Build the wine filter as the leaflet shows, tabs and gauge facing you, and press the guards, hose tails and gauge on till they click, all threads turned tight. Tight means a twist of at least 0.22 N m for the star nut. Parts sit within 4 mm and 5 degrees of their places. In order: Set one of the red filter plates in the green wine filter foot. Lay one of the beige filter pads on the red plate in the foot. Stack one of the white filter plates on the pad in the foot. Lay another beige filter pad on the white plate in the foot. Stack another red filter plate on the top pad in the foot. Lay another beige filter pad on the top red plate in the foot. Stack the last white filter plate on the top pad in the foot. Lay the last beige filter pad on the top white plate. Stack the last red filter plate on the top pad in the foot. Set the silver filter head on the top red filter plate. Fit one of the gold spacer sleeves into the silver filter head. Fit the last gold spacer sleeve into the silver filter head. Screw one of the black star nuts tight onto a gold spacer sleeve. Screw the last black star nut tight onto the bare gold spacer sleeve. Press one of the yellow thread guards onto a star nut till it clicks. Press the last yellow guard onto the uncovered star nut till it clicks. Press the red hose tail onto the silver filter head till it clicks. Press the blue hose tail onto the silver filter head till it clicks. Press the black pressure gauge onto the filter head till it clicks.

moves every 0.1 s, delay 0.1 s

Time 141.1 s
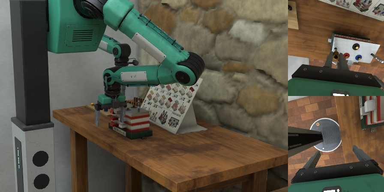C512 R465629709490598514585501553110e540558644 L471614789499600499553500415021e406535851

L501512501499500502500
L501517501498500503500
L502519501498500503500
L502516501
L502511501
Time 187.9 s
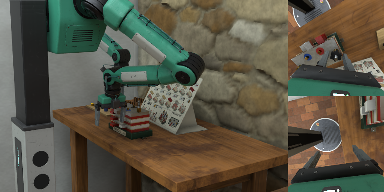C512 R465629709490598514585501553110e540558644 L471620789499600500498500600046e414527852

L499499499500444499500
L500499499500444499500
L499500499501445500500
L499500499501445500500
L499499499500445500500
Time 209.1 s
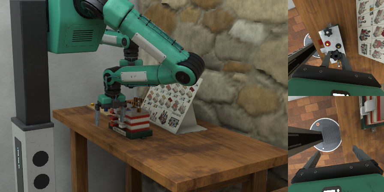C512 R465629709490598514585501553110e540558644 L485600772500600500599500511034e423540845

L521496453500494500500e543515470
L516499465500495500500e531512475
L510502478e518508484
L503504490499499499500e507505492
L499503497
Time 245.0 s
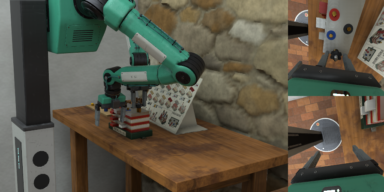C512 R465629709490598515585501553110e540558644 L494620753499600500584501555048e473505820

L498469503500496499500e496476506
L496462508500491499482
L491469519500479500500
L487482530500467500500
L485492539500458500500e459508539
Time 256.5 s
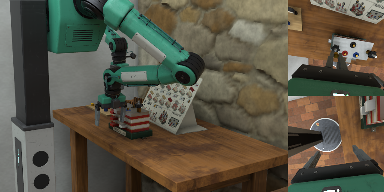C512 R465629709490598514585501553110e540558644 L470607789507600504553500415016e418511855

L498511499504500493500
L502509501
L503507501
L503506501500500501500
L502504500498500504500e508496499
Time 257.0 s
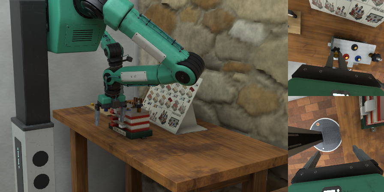C512 R465629709490598514585501553110e540558644 L470612789515599508553499415016e417517854

L501503500495500508500
L501504500494500510500
L501504500494500509500
hold
L501504500499500501500
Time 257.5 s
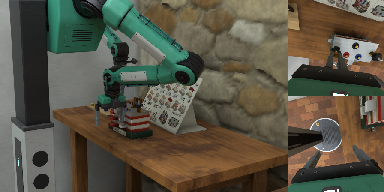C512 R465629709490598514585501553110e540558644 L471612789500600500553500415016e420514854

hold
hold
L499502499
L499506499
L499508499
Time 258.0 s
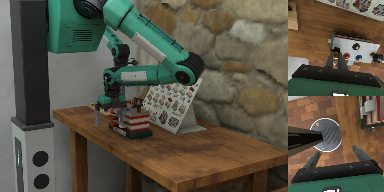C512 R465628709490598514585500553110e540558644 L471614789500600500552499415016e420515854

L499511499
hold
L499510499
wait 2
L499507499
L499504499
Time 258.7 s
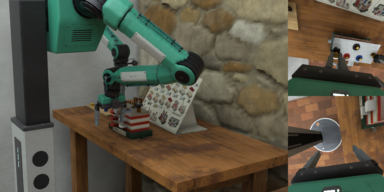C512 R465629709490598515585500553110e540558644 L471614789500600500552500415016e420515854

L499500499
L499498499
L499497499
hold
hold
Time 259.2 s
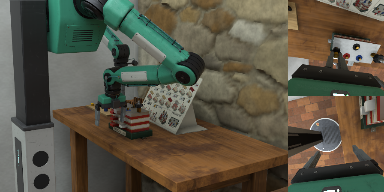C512 R465628709490598514585501553110e540558644 L471614789500600499552499415016e420515854

L499499499
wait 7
L499499499500500500514
hold
hold
hold
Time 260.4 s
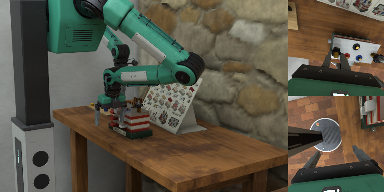C512 R465628709490598514585501553110e540558644 L471614789500600499552499415030e420515854

L500498499
L499490499
L498480501
L495474508
L490474517
L484485531e464481509
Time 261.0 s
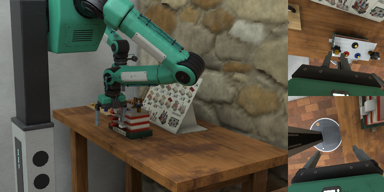C512 R465629709490598514585501553110e540558644 L470607791500600499552499415030e416511855

L479499542
L477509547
L477515548
L477518547e463497500
L477518547e468498498
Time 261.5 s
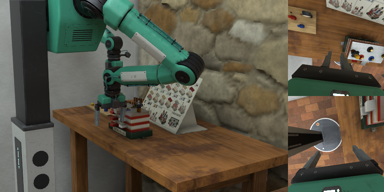C512 R465629709490598514585501553110e540558644 L460607813500600499552499415030e393506858

L478517547e466502497
L478518547e469505496
L477518547
L477518547
L478518546
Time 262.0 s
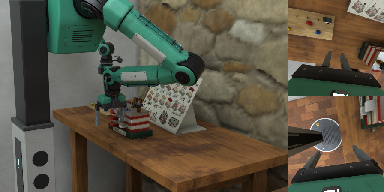C512 R465628709490598514585501553110e540558644 L448618839500600499552499415030e375506856

L478518546
L478517546
L477517547501499500500e498503499
L477517547e503504500
L478518547501500500500e507505501
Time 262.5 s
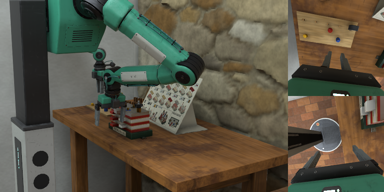C512 R465628709490598514585501553110e540558644 L436628865500600499553499415030e370508855

L478518546e509509501
L478517546e510512501
L479517544e514514501
L482516539
L487514527
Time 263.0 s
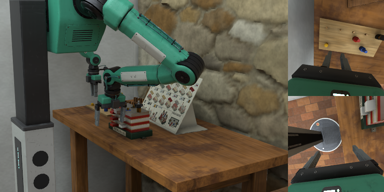C512 R465629709490598514585501553110e540558644 L424639890500600499553499415030e374512855

L491513515
L497509506
L499505501501500500500
hold
hold
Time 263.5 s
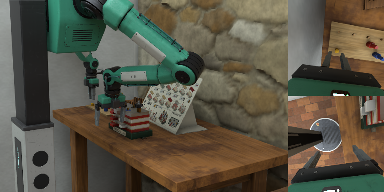C512 R465629709490598514585501553110e540558644 L420645899500600500553500415030e378519855

hold
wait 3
L500498497
hold
hold
hold
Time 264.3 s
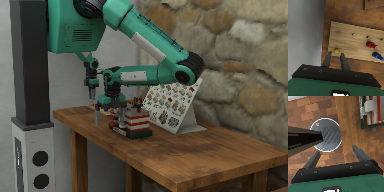C512 R465629709490598514585501553110e540558644 L420645899500600500553500415030e378518855

L500498499
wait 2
L500503498
L501508498
L501514498
L500517498
L500514498
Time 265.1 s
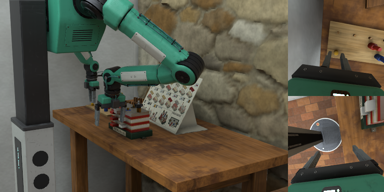C512 R465629709490598514585501553110e540558644 L421650899500600500553500415030e381521855

L500507499
L500502499
hold
hold
L499498499500500500470
hold
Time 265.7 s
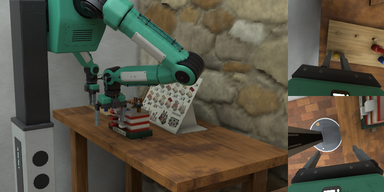C512 R465629709490598514585501553110e540558644 L421654898500600500553500415030e383525854

hold
hold
hold
hold
L500492498
L501485497
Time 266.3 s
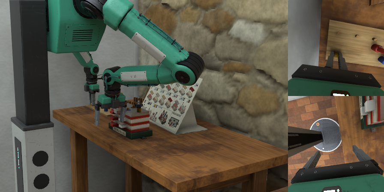C512 R465629709490598514585501553110e540558644 L421653898500600500553500415016e383525854

L504476491
L508471482e489474504
L514471468
L520474458
L523477452
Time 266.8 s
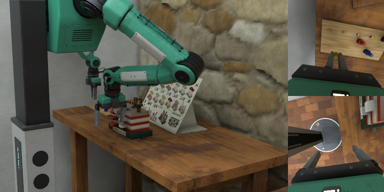C512 R465629709490598514585501553110e540558644 L425641889500600500553500415016e377514856

L524478450e490493499
L524478450
L523478451
L525478450
L525479449
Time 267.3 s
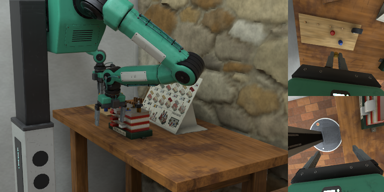C512 R465628709490598514585501553110e540558644 L438629863500600500553500415016e371509855

L525479450e513497503
L524478450e518496504
L524478451e520498504
L524479450
L524479450
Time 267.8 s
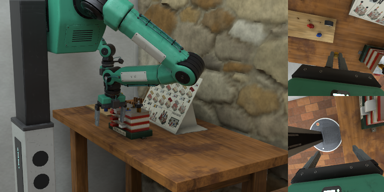C512 R465629709490598514585501553110e540558644 L452618837500600500553500415016e378508857

L524479450
L524478450
L524478450e539502501
L524479450e545501499
L524481449e548502497
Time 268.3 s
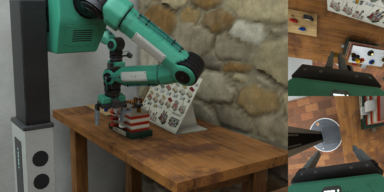C512 R465629709490598514585501553110e540558644 L464608813500600500553500415016e394510858

L524486449
L525491448
L525496447
L526499447e558513480
L526499447e558511476
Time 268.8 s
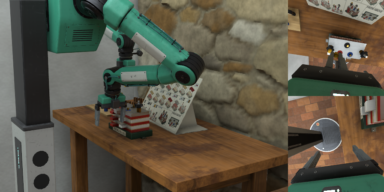C512 R465629709490598514585501553110e540558644 L479601783500600500553500415016e422514853

L526499448e555511472
L524500449
L521501453
L516502466
L510504479
